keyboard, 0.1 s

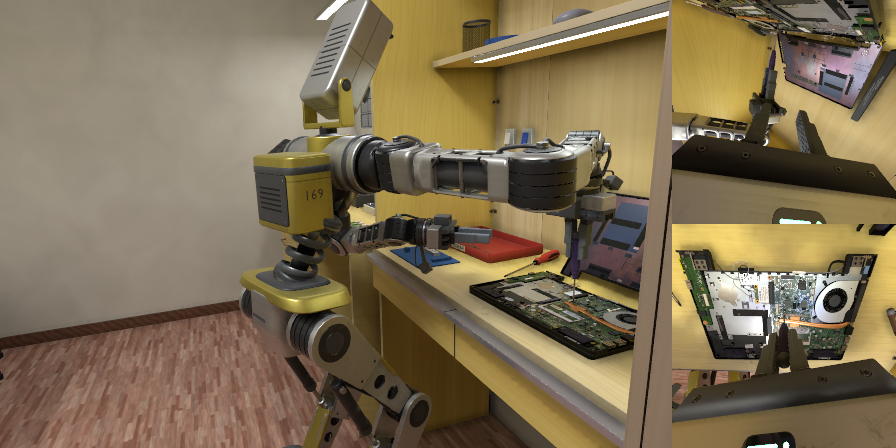R 468 273 840, 0 100 -1, 54 -1 -84, 13. L 323 259 952, 90 0 -43, 43 0 90, 36. Base. Camera 399, -1 22 98, 100 5 0

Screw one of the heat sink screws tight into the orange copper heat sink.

R> e13 x13
